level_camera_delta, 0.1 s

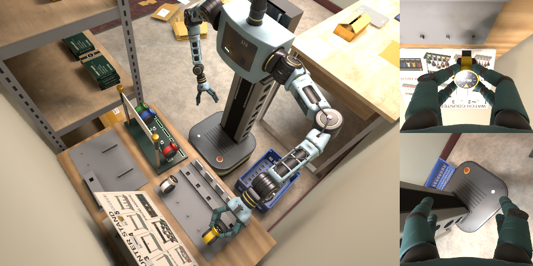R 170 1317 1067, 34 79 -51, -89 45 11, 112, tips 19 -66 131, 19 66 131, -19 66 131, -19 -66 131. L 149 909 177, -62 59 -51, 64 0 -77, 17, tips 19 16 129, 19 -17 130, -19 -23 131, -19 23 131. Base. Camera 1880, 8 85 52, 100 -9 0

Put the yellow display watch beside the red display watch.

R500500500500500500500t500500500i500500500m500500500r500500500 L468459557500501500484t499487494i500524488m500529488r500470487 B500500500
